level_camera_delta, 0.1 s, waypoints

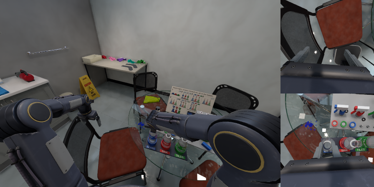R 95 561 393, 11 90 42, 97 0 -25, 24. L -354 577 436, 0 100 0, 99 0 -13, 110. Base. Camera 759, 0 57 82, 100 0 0

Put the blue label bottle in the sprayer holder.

R500503500500500501493 L500500500500500500500 B500500500
